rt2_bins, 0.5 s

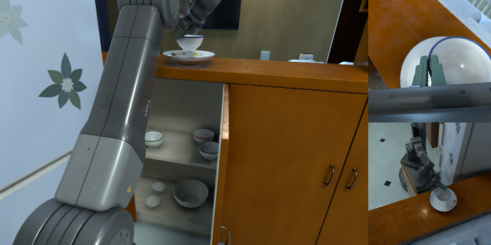R 561 612 565, -4 81 -58, 97 18 19, 5. Camera 72 -262 634, 46 78 -41, 86 -50 1

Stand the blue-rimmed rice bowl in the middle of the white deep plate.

0 127 129 115 128 128 128 255
